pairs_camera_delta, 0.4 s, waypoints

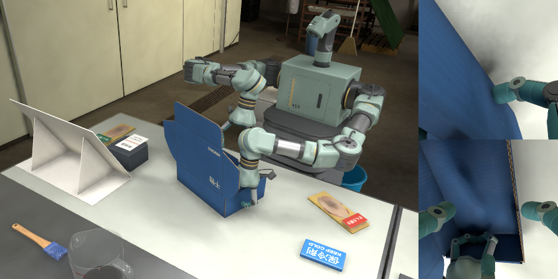R 94 28 1292, -21 93 30, 98 21 4, 80, tips 0 -48 147, 42 24 146, -42 24 147. L 104 218 1216, -14 90 40, 64 39 -65, 8, tips 0 12 131, 8 -10 127, -8 -10 127. Base. Camera 803, 4 -87 -49

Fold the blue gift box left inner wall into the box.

R: position x=+75 y=+30 z=-15 rotation rx=+3.0 ry=-34.0 rz=-6.8 grip=+1 thumb thumb_x=+0 thumb_y=+0 thumb_z=+0 index index_x=+0 index_y=+0 index_z=+0 middle middle_x=+0 middle_y=+0 middle_z=+0 | L: position x=+1 y=+2 z=+2 rotation rx=+0.2 ry=+0.0 rz=-0.1 grip=-8 thumb thumb_x=+0 thumb_y=-12 thumb_z=-8 index index_x=-8 index_y=+9 index_z=-7 middle middle_x=+7 middle_y=+9 middle_z=-6 | base forward=+0 left=+0 turn_left=+0.0
